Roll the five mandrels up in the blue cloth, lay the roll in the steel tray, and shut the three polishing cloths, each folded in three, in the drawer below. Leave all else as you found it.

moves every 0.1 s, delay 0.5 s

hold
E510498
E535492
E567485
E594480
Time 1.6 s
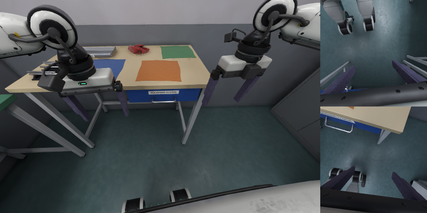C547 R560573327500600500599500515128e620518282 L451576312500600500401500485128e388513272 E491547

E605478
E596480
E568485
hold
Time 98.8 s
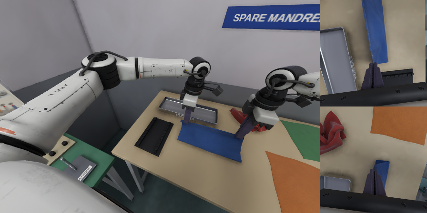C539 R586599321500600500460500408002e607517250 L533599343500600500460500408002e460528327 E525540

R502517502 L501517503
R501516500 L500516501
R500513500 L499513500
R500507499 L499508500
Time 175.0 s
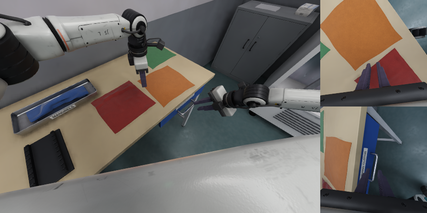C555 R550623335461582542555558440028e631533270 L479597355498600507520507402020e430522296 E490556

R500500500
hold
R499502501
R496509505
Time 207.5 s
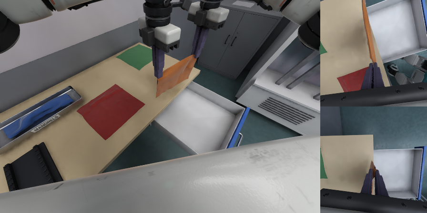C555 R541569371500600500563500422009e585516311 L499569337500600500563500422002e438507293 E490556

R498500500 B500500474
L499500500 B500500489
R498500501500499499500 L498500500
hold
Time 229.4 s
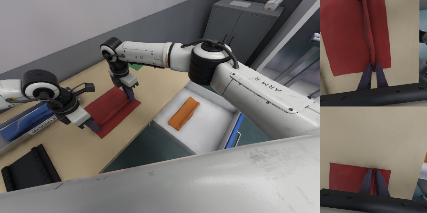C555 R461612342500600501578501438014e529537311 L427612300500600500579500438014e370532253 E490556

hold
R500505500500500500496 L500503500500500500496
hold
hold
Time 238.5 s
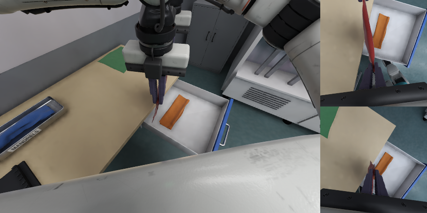C555 R508569357500600500598500482008e568517315 L498568305501600500598499482008e424503290 E490556

B500500453
B500500466
R499500500 B500500481
hold
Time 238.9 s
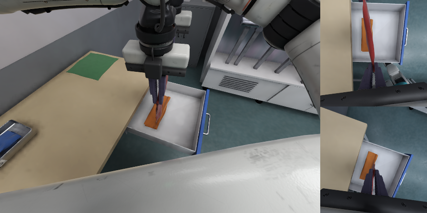C555 R508569358500600500598500482008e568517315 L498568305501600500598499482008e424503290 E490556

R498500500 L498500500
hold
hold
hold
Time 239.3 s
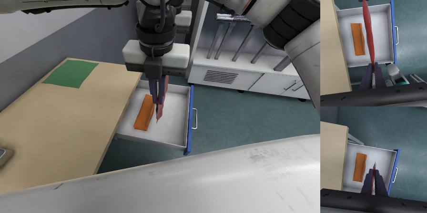C555 R508569358500600500598500482008e568517315 L498568305501600500598499482008e424503290 E490556

R500500500
hold
hold
hold
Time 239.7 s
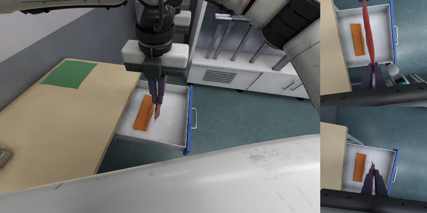C555 R508569358500600500598500482008e568517315 L498568305501600500598499482008e424503290 E490556

hold
hold
hold
hold
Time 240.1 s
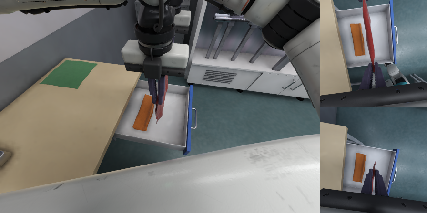C555 R508569358500600500598500482008e568517315 L498568305501600500598499482008e424503290 E490556

hold
hold
hold
hold
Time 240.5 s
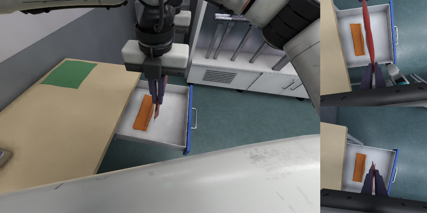C555 R508569358500600500598500482008e568517315 L498568305501600500598499482008e424503290 E490556

hold
hold
hold
hold
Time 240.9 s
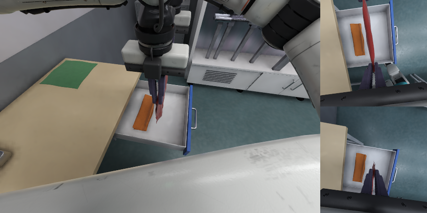C555 R508569358500600500598500482008e568517315 L498568305501600500598499482008e424503290 E490556

hold
hold
hold
hold
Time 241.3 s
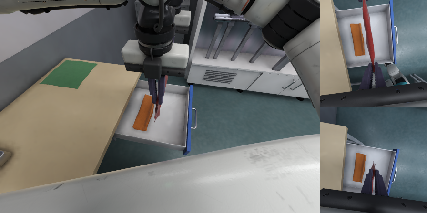C555 R508569358500600500598500482008e568517315 L498568305501600500598499482008e424503290 E490556

hold
hold
hold
hold
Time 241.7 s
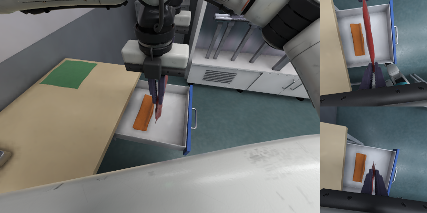C555 R508569358500600500598500482008e568517315 L498568305501600500598499482008e424503290 E490556

hold
hold
hold
hold
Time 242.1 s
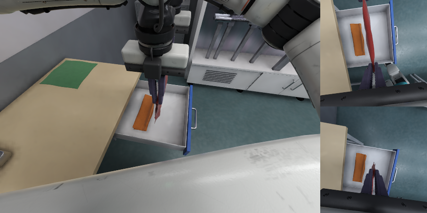C555 R508569358500600500598500482008e568517315 L498568305501600500598499482008e424503290 E490556

hold
hold
hold
R506514500 L505514501
R511527501500501500500 L510528501500501500500
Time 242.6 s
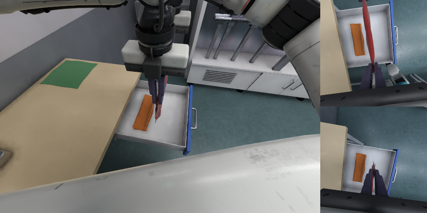C555 R508569358500600500598500482008e568517315 L498568305501600500598499482008e424503290 E490556

R514533502 L513533501
R514532502 L512532501
R513532501500501500500 L511532501500501500500
R512532501 L511533501
R509535502 L509535502
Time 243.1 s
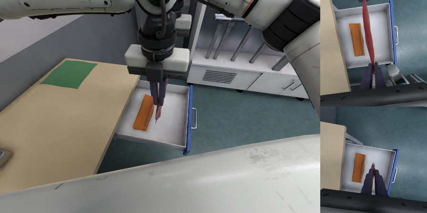C555 R510575358500600500598500481008e571520315 L500575305501600500598499481008e426506291 E490556

R505536502 L504536503
R500531501 L500531502
R498523501 L498524501
R494515501 L494515501
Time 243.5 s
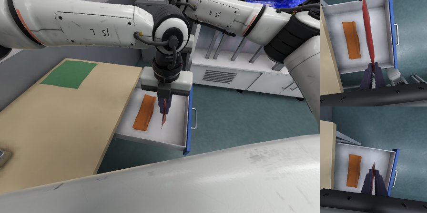C555 R516589358500600500598500480008e577527315 L505589306500600499598500480008e431513294 E490556

R490510502 L490509502
R486509503500500501500 L487508502500500501500
R485510503501500502500 L485510503501500502500
R486510503501500502500 L486510503501500502500
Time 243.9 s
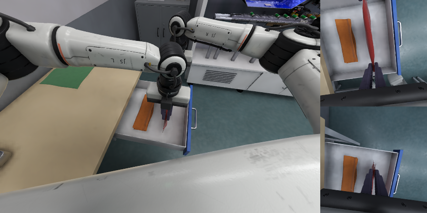C555 R516604359500600500598500480008e577534315 L506604307500600500598500480008e433520296 E490556

R488509503 L488509502500500502500
R489509502500500501500 L488510502
R489510502500500502500 L489510503500500501500
R489510502501500502500 L489510502500500502500
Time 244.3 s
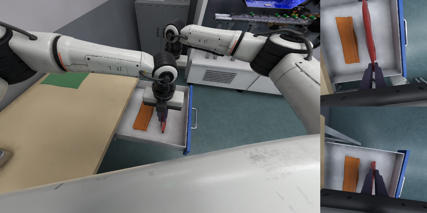C555 R511607360499600500598501480008e573536315 L501607308499600500598501480008e429522296 E490556

R489510502 L489510502
R489511502501500501500 L489511502501500502500
R488512503500500502500 L488512502
R487515502500500502500 L487515502500500502500
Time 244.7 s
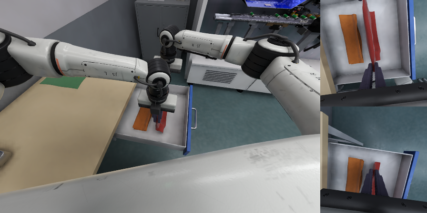C555 R506612361497600500598503480008e568539316 L495612309497600500598503480008e426524295 E490556

R485517503501500502500 L485517503500500502500
R486516503501500502500 L486515503501500502500
R489512502 L488512502
R494507501500500501500 L494507501
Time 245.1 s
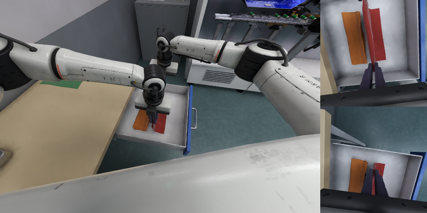C555 R501617362494600501598506480008e564542316 L490617310494600501598506480008e424525295 E490556

hold
hold
hold
hold
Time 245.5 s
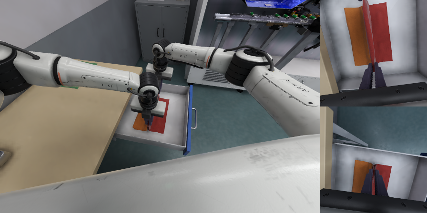C555 R495624363492600502598508480008e559545315 L484624311492600502598509480008e422528295 E490556

hold
hold
Re500500500 Le495514499
Le491528497
Le492531496
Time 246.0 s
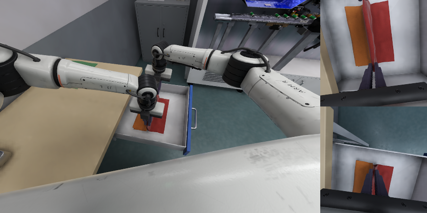C555 R495624363491600502598509480008e558546315 L484624311492600502598509480008e421529295 E490556

Le494531495
Le496531494
R502503499500500502500 L503503500500500502500e505523497
R506506498501500504500 L507507499501500505500e516512502
R511507498501500506500 L512507498501500507500
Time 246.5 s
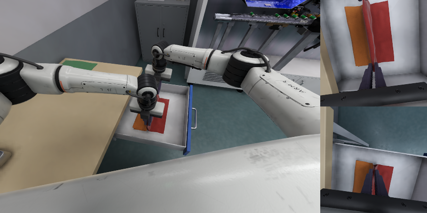C555 R495624363491600502598509480008e559545315 L484624311492600502598509480008e419538293 E490556

R514505498501500506500 L514505497502500507500
R514505497501500506500 L514505497502500506500
R514505497501500506500 L513506497501500506500
R513507497501500507500 L513507498501500506500
